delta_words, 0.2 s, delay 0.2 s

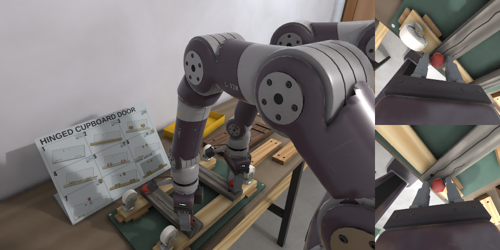R 144 568 641, 0 100 0, -25 -1 97, 41. L -18 566 489, 0 100 0, 15 0 99, 41. Base. Camera 636, -1 47 88, 100 3 0

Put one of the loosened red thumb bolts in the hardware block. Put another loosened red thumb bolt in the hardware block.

R right 0 cw 3 close 40 L near 1 cw 3 close 40 B500500500
